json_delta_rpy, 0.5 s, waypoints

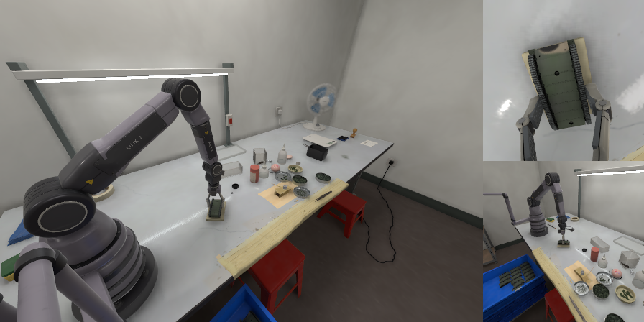R 389 -8 48, -1 1 -100, 64 -77 -1, 50. Camera 49 -442 591, 66 55 -51, 64 -77 0

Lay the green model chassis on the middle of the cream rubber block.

{"arm": {"position": {"x": 0.1, "y": -0.3, "z": -7.9}, "rotation": {"roll": -0.4, "pitch": -0.3, "yaw": -0.5}, "grip": 0.74}}
